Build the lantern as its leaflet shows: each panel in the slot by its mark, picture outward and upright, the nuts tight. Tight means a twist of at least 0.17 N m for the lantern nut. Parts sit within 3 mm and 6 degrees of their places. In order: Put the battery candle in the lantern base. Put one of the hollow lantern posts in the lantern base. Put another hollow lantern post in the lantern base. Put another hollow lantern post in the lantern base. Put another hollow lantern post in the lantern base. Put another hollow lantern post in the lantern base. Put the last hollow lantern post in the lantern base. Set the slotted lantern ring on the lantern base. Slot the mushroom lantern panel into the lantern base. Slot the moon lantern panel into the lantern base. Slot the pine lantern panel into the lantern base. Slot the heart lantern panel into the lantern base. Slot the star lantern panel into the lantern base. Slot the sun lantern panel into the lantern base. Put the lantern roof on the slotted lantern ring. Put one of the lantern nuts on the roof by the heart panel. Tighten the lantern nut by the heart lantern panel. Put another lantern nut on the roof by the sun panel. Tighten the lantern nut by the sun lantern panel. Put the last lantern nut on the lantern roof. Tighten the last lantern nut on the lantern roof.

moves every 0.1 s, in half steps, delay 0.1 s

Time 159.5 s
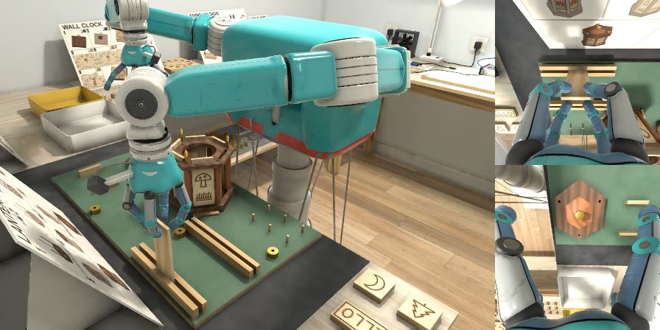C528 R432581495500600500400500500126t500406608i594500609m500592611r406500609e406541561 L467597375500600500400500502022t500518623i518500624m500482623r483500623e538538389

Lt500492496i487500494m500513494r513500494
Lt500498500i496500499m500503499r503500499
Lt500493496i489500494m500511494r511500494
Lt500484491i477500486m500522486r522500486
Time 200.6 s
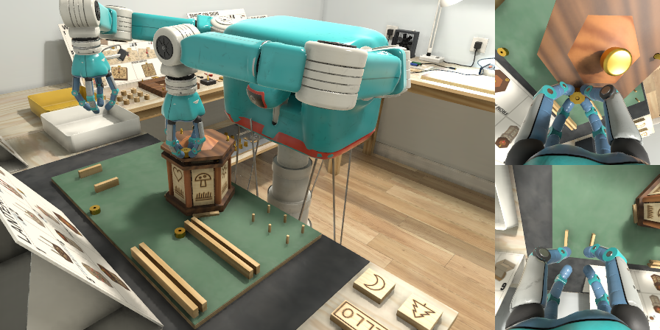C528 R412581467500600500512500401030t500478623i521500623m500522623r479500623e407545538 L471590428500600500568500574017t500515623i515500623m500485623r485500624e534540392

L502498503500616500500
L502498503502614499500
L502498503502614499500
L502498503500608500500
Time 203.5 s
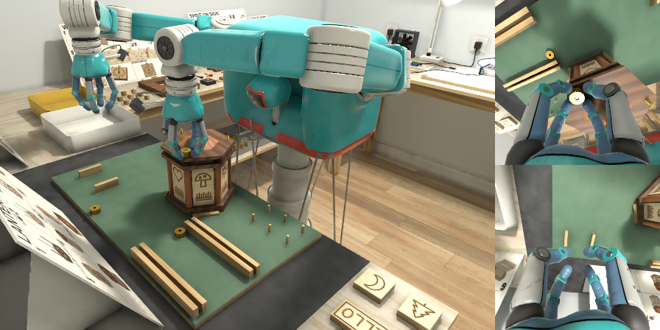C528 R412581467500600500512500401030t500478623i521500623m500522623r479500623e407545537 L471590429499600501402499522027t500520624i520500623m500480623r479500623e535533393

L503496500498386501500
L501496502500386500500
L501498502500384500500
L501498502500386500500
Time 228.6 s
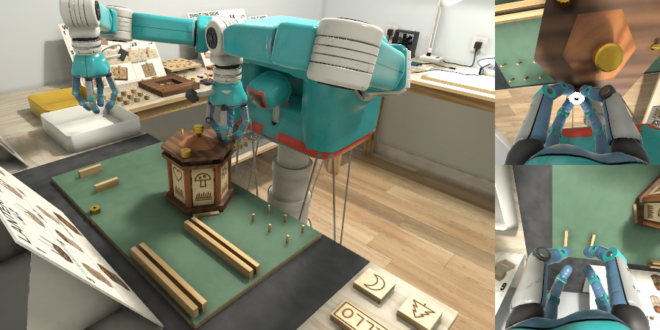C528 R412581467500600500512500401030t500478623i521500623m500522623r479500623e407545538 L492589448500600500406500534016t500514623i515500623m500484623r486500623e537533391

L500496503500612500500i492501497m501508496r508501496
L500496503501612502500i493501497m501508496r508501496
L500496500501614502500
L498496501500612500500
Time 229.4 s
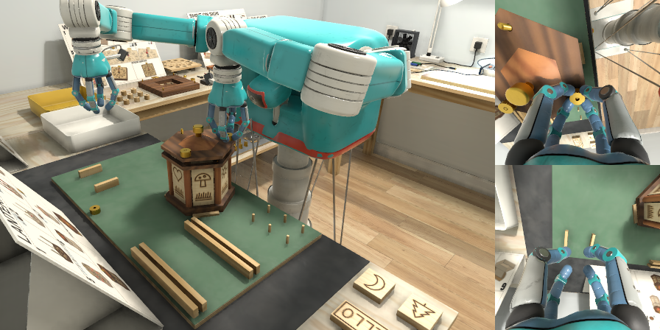C528 R412581467500600500512500401030t500478623i521500623m500522623r479500623e407545538 L492589448500600500542500591016t500514623i515500622m500484623r485500623e536541390

L498496501501612502500i494501498r509501496
L498498501501612502500i494501498r509501496
L500498503500614500500i494501498r509501496
L500496503500614500500i494502497r509502496
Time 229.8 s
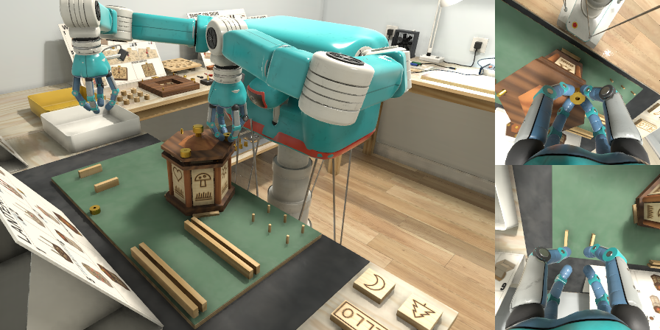C528 R412581467500600500512500401030t500478623i521500623m500522623r479500623e407545537 L492589448500600501596500529016t500515623i515500623m500485623r485500623e535545390

L500496503500612500500t500494497i494502497r509502496
L500498503500612500500i494502497r509502496
L500498503500606500500i493502497r508502496
L500496503500566500500i493502497r508502496
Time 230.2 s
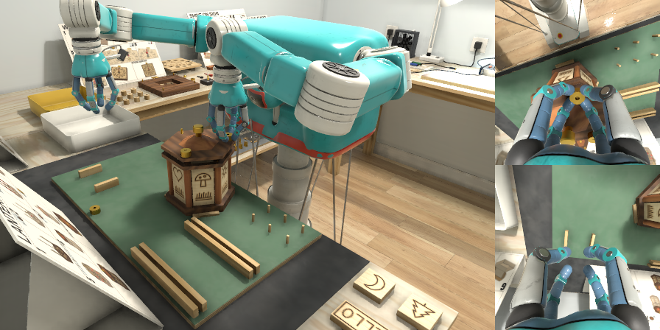C528 R412581467500600500512500401030t500478623i521500623m500522623r479500623e407545537 L492589448500600500586500449016t500515623i515500623m500485623r485500623e534549390

L500496503500524500500i493502497r508502496
Li493502497r508502496
Li493502497m500506497r508502496
Lt500496498i495502498m500505498r506502497
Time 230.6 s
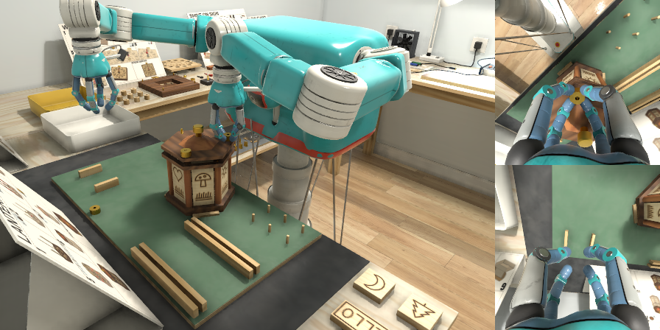C528 R412581467500600500512500401030t500478623i521500623m500522623r479500623e407545537 L492589448500600500574500433016t500515623i515500623m500485623r486500623e534549390

L500496503500494500500t500498499i498501499m500502499r502501499
L500496503500486500500t500501500i501500500m500499500r499500500
L500498503500468500500t500502500i502500500m500498500r498500500
L501498502500446500500t500503500i503500500m500497500r497500500e503484500
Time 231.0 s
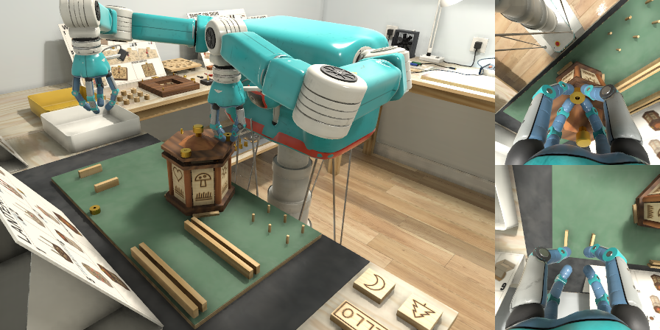C528 R412581467500600500512500401030t500478623i521500623m500522623r479500623e407545537 L492589448500600500581500442019t500517623i517500623m500484623r484500623e534549390

L501496502500420500500t500503500i503500500m500496500r497500500
L501496502498398501500m500497500
L501498502498388501500i501500500
L503498500500386500500r499500500
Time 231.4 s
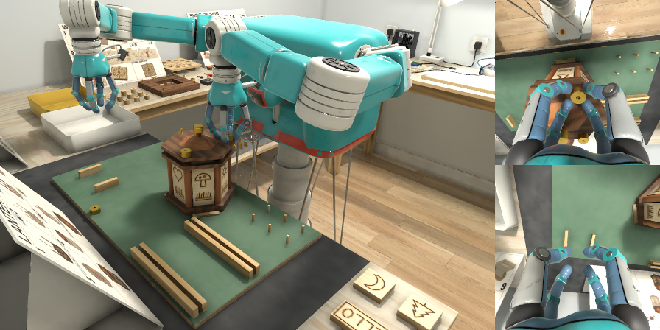C528 R412581467500600500512500401030t500478623i521500623m500522623r479500623e407544538 L492589448500600500600500508026t500520623i520500623m500481623r481500623e535545390

L503496500500386500500r499500500
L501496502500386500500r499500500
L501496502498386501500e504476502
L501498502498386501500
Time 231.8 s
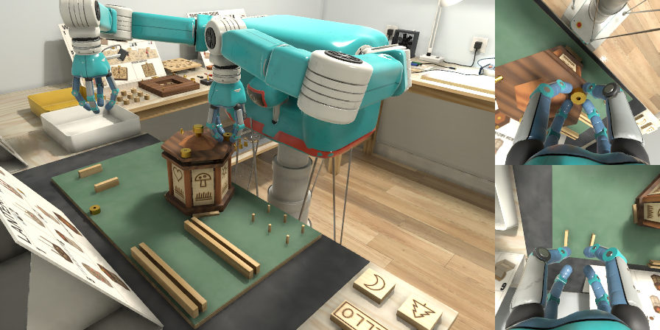C528 R412581467500600500512500401030t500478623i521500623m500522623r479500623e407545538 L492589448500600500560500580026t500520623i520500623m500480623r481500623e535541390

L503496500500386500500
L503496500501386502500r499500500
L501498502500386500500
L501498502500386500500
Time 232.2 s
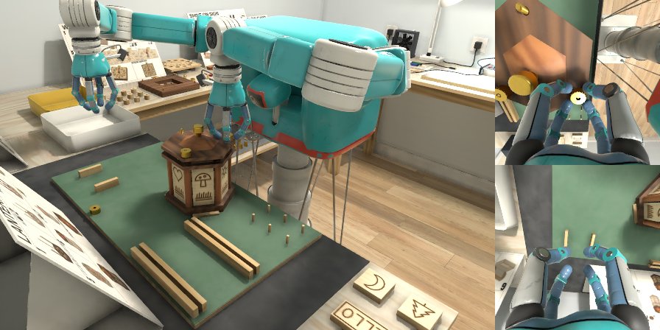C528 R412580467500600500512500401030t500478623i521500623m500522623r479500623e407545537 L492589448500600501479499598026t500520623i520500623m500480623r480500623e536538390

L501498502500386500500
L501496502500388500500e505474504
L501496502500388500500
L501496502498386501500
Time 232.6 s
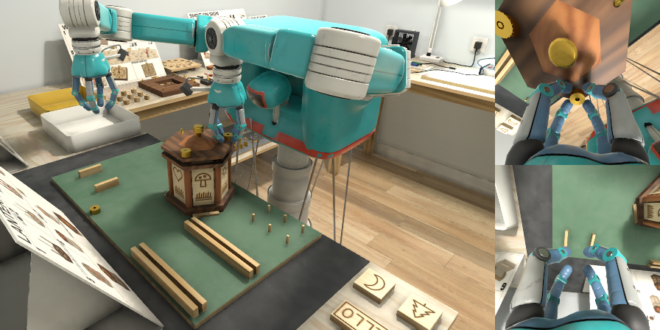C528 R412580467500600500512500401030t500478623i521500623m500522623r479500623e407545538 L492589448500600501413499550026t500520623i520500623m500480623r480500623e537533391

L503498500500386500500
L501498502500386500500
L501496502500386500500
L501496502500386500500e504472509
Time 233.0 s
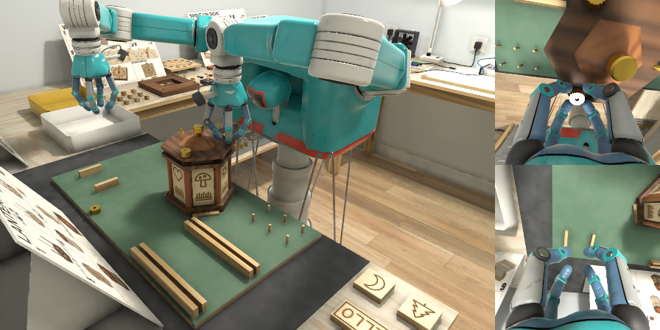C528 R412581467500600500512500401030t500478623i521500623m500522623r479500623e407545537 L492589448499600500405500468026t500520623i520500623m500480623r480500623e538529392

L501496502500386500500
L501496502500386500500
L501496502500386500500
L503496500499386498500
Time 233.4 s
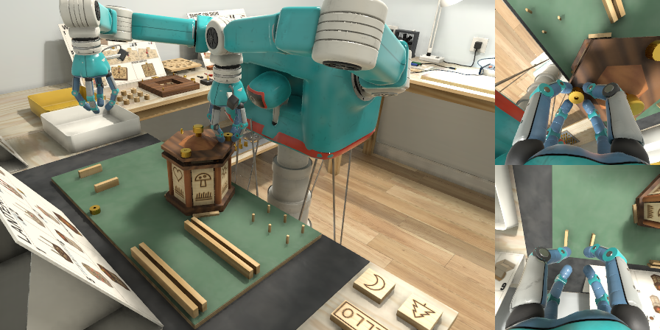C528 R412581467500600500512500401030t500478623i521500623m500522623r479500623e407545537 L492589448500600500462500408026t500520623i520500623m500480623r480500623e539523394

L500496500500386500500
L500498500500392500500
L501498502500432500500
L501496502
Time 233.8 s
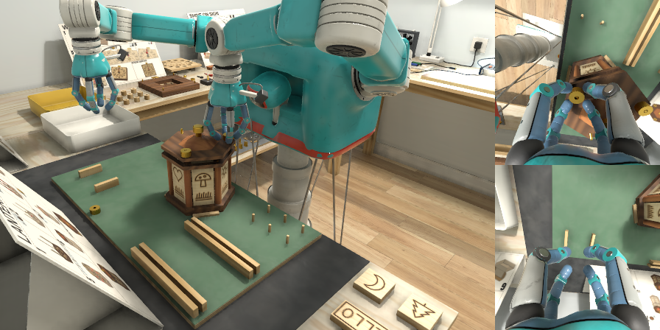C528 R412581467500600500512500401030t500478623i521500623m500522623r479500623e407545537 L492590448500600500531500405026t500520623i520500623m500480623r480500623e540519396

hold
L503496500500500500500
hold
L501496502t500495500i496500500m500504500r503500500
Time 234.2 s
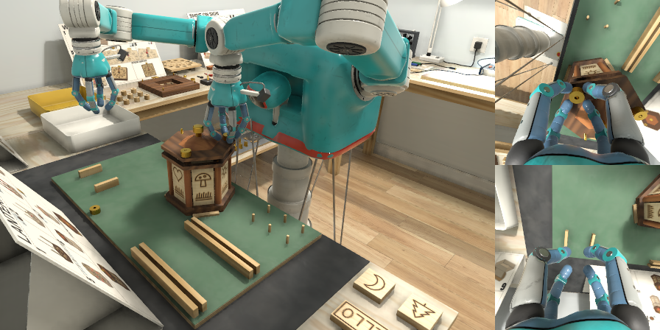C528 R412581467500600500512500401030t500478623i521500623m500522623r479500623e407545537 L492589448500600500533500406026t500520623i520500623m500480623r480500623e540519396

L501496502500506500500t500494500i495500500r504500500
L501496502500514500500t500494500i495500500m500505500r504500500
L501496502500532500500t500499499i500500499m500505500r504500500e500500500
L501498502500552500500t500500499m500500499r504500500
